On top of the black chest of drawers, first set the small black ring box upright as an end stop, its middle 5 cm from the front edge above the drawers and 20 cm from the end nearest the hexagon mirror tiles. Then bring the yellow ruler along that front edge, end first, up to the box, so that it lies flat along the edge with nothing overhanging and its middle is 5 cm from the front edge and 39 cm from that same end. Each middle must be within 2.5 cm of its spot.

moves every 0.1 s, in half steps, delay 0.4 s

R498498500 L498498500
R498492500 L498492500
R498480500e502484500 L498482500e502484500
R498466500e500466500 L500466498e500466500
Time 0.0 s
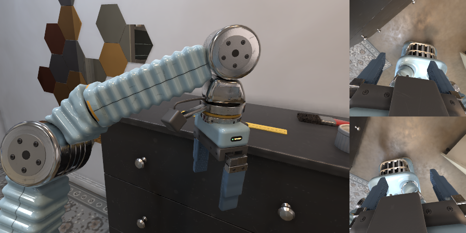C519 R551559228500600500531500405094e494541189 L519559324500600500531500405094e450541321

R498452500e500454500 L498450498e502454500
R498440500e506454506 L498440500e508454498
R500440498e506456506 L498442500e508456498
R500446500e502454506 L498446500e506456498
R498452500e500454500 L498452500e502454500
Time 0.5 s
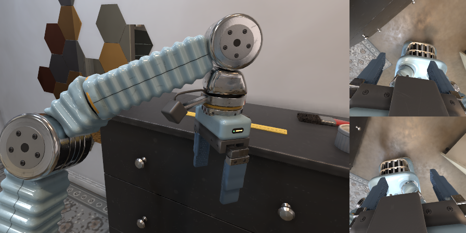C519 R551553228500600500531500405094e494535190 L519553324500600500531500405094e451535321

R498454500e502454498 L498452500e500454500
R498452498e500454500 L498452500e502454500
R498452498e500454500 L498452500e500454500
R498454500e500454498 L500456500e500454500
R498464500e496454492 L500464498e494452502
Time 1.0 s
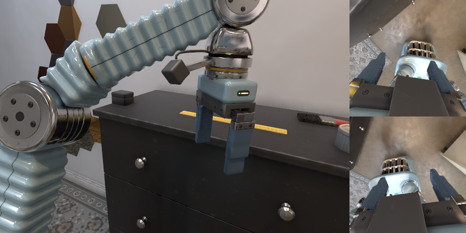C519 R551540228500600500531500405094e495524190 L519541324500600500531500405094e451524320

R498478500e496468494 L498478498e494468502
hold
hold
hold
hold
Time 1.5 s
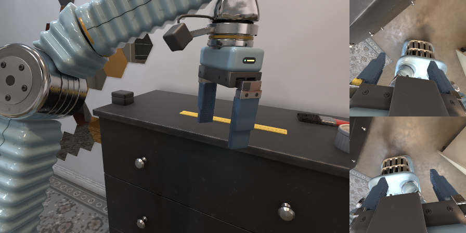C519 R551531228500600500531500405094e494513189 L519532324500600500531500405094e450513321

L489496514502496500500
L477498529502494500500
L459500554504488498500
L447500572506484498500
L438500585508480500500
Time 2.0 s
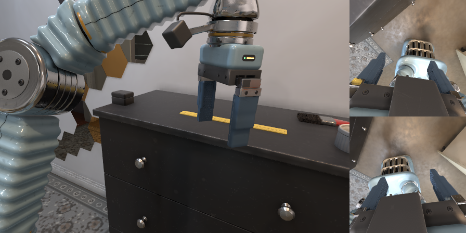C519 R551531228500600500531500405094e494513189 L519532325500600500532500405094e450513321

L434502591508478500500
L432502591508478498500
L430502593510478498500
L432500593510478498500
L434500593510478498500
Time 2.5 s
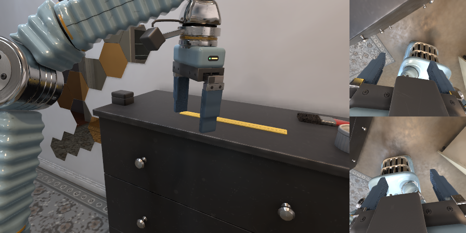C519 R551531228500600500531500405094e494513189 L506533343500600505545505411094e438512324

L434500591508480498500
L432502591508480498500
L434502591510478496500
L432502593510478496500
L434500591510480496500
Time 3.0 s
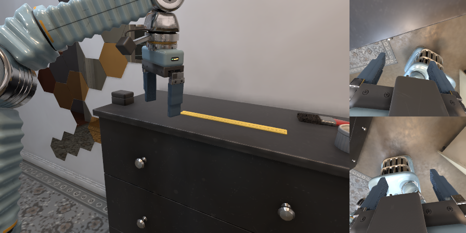C519 R551531228500600500531500405094e494513189 L490534366500599512561510421094e427513326

L434500591510480496500
L434500591510478496500
L434502591508478496500
L434502591508480496500
L434502591510480494500
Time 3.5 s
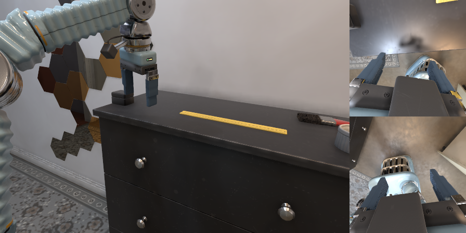C519 R551531228500600500531500405094e494513189 L473535389500598519574513434094e424513327

L438500587510480494500
L444500580510482494500
L457500562508486496500
L470498541506490498500
L485496519
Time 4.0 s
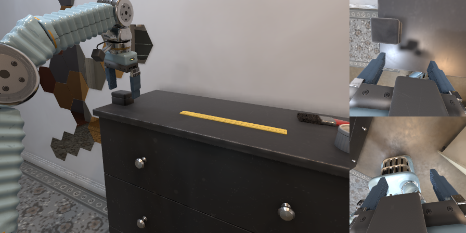C519 R551531228500600500531500405094e494513189 L457536412500597526585513450094e429515331

hold
hold
L500496498
hold
hold
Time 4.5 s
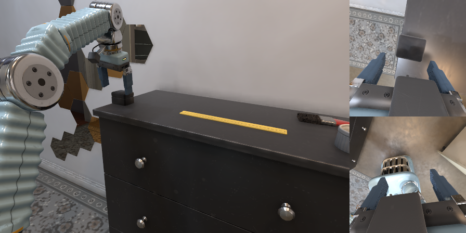C519 R551531228500600500531500405094e494513189 L450537422499596529589514457094e433517336

hold
L498494496
L498492496
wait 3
L502504502498500494500
L504510506494500490500
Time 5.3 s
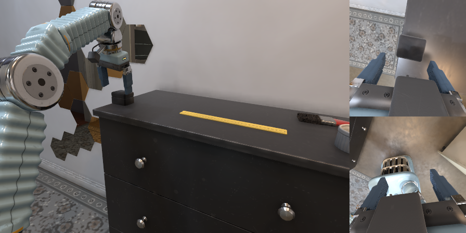C519 R551531228500600500531500405094e494513189 L450536422499596529589514457094e433517336

L507520512491502484500
L511526517489502479500
L513532521489502475500
L511530519489502475500
L507522514491504480500
L506514510495502486500
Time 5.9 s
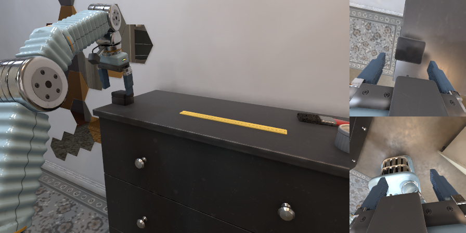C519 R551531228500600500531500405094e494513189 L452540424507597525589505456094e435519340

L504506504
hold
hold
L498496498
hold
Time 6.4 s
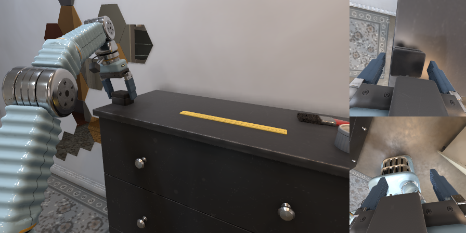C519 R551531228500600500531500405094e494513189 L454546428524596517588486454094e436523345

L498496498500500500470
hold
hold
hold
hold
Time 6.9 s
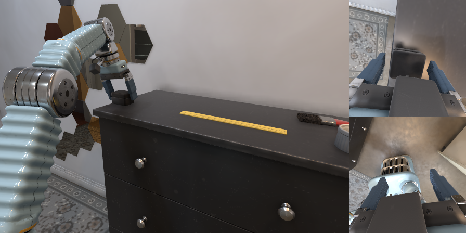C519 R551531228500600500531500405094e494513189 L454546428524596517588486454086e436523345

hold
L502490494500500500494
L509476486
L523468469
L544470448
L563480429
L572488417
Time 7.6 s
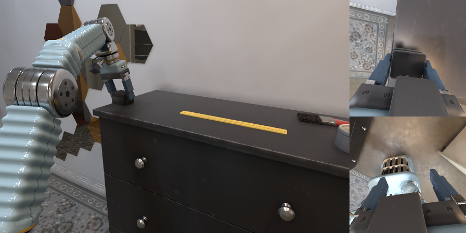C519 R551531228500600500531500405094e494513189 L454546428524596517588486454068e436523345

L574494413500502498500
L572496413
L568496421
L555498434498502500500
L542504450
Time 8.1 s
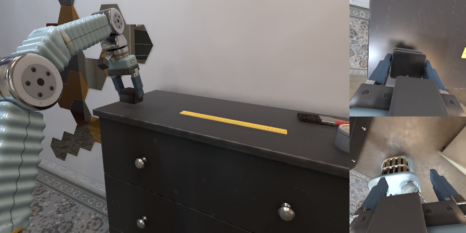C519 R551531228500600500531500405094e494513190 L468541413524596517588487454068e429515332

L530508463
L519508475
hold
hold
hold
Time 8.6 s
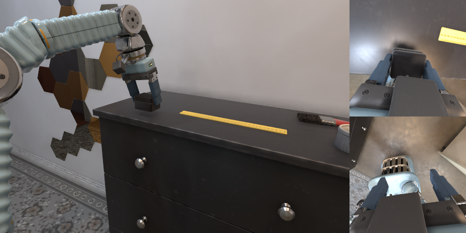C519 R551531228500600500531500405094e494513190 L482542397524596517587486453068e423514327

hold
hold
L500500498
L500506500
L500508500
L498508500
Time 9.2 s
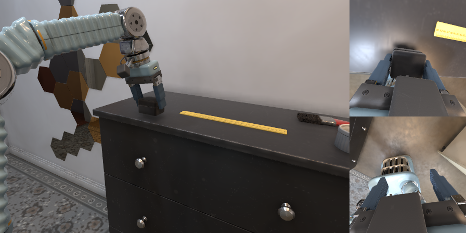C519 R551531228500600500531500405094e494513189 L484543395524596516587486453068e422514326

L500506500502500500500
L500506500
hold
L498500498500500500522
hold
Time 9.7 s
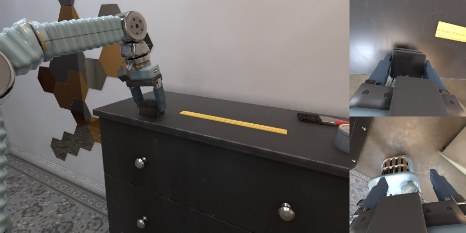C519 R551531228500600500531500405094e494513189 L484546395524596517587486453068e422514326

hold
hold
hold
hold
L498480498
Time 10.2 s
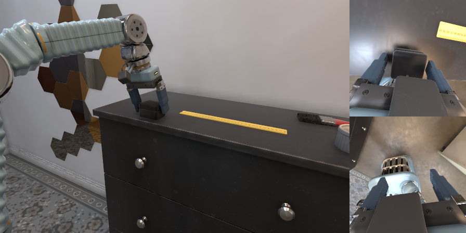C519 R551531228500600500531500405094e494513189 L485547395524596517587486453090e421514326

L498462498
L500438498
L508424498
L538434502502498504500
L574460507504498506500
L600484513504498508500
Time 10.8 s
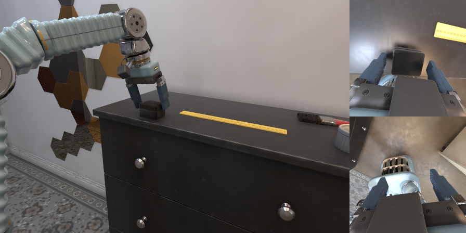C519 R551531228500600500531500405094e494513189 L484540395524596517587486453090e424514327

R500498498 L604500513504500508500
L606512513506498508500
L604524513506498508500
L594540512506498508500
L580552512504500506500
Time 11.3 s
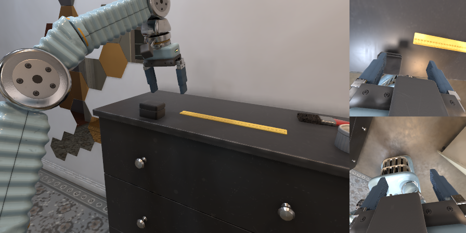C519 R551531228500600500531500405094e494513189 L502532397519596519588492454090e447517334

L560548507502500504500
L540538504502500502500
L522528501
L510522500502500500500
L502512500
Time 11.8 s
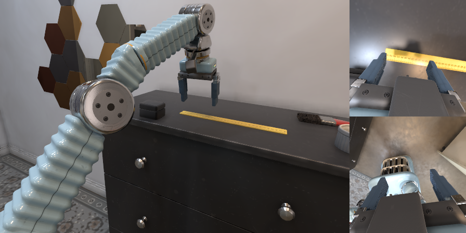C519 R551531228500600500531500405094e494513189 L523542400512597522589499455090e468528339

hold
L498496498500500500500
hold
hold
hold
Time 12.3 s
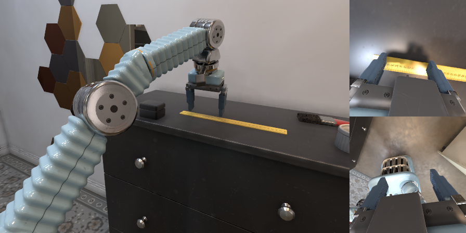C519 R551531228500600500531500405094e494513189 L527547401512597523589500455090e467527338

hold
L498498498
L498502498
L498506498
L500508498
L500508498
L498508498
L498496498
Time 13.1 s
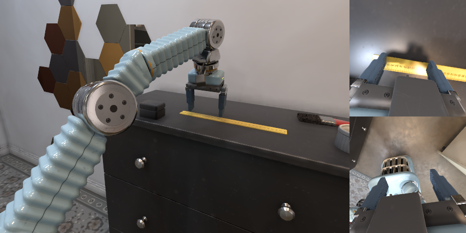C519 R551531228500600500531500405094e494513189 L526548401512597523589500455090e467526338

hold
hold
hold
hold
hold
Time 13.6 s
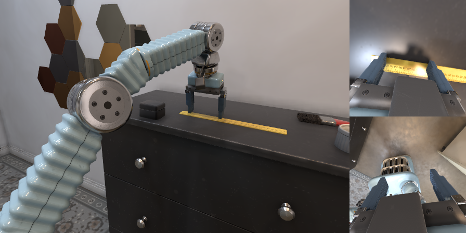C519 R551531228500600500531500405094e494513189 L527549400512597523589500455090e466526338

L498500498
hold
L498502500
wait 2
L493502486
L485502471
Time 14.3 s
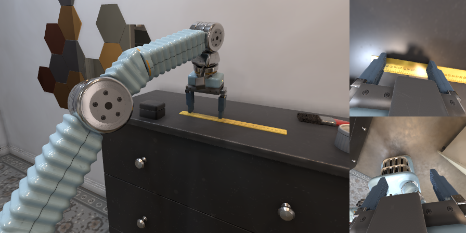C519 R551531228500600500531500405094e494513189 L526549400512597523589500455090e466526338

L476502455
L471500445
L467500438
L467500440
L464500458
L463502478
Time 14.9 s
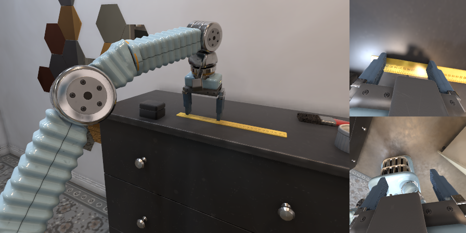C519 R551531228500600500531500405094e494513189 L523549393512596524589500455090e456519333

L464502496
L470500507
L475500511
L482500509
hold
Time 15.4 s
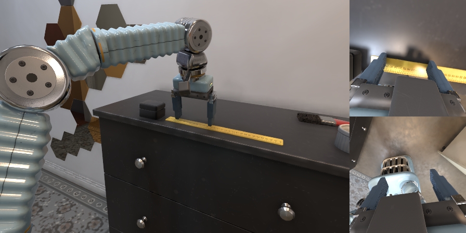C519 R551531228500600500531500405094e494513190 L514549384512596524589500455090e443514329

L494500504
hold
hold
hold
L498498500500500500504
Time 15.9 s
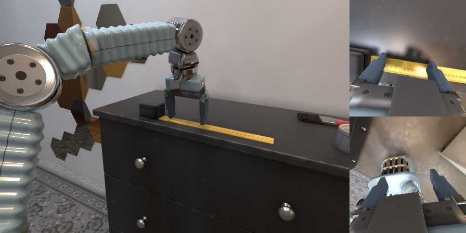C519 R551531228500600500531500405094e494513189 L511549386512597523589500455090e440514329

L498488500
L498474500
L494450494
L487434483
L476426467
L468424454
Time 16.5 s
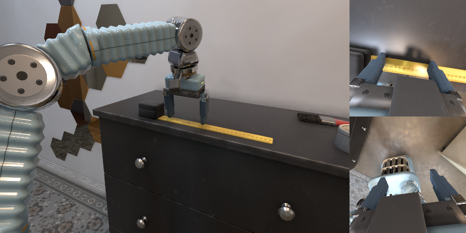C519 R551531228500600500531500405094e494513189 L511547386512597523589500455094e441514329

L464430450
L468440456
L476458467
L483472477
L491484488
